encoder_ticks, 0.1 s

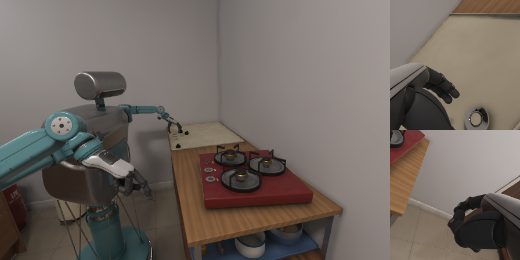R joints 124 102 -81 130 -97 85 -144, 403 -440 233, 0 0 -100, 99 -17 0, 0, tips 32 78 95, 29 110 121, 5 40 64. L joints 107 119 -100 94 103 -48 -25, 331 651 71, 0 0 -100, -100 -9 0, 63, tips 15 -8 124, 21 -85 125, 4 -86 125. Torso joints 195. Base. Camera 626 -828 529, -7 95 -29, 100 6 -5
3457,3210,1126,3523,945,3017,410,0,32,78,95,29,110,121,5,40,64,3264,3397,910,3123,3216,1496,1762,63,15,-8,124,21,-85,125,4,-86,125,195,0,0,2048

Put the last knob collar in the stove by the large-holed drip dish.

3457,3210,1126,3523,945,3017,410,0,32,78,95,29,110,121,5,40,64,3264,3397,910,3123,3216,1496,1762,55,15,-13,124,21,-81,125,4,-81,125,195,0,0,2048
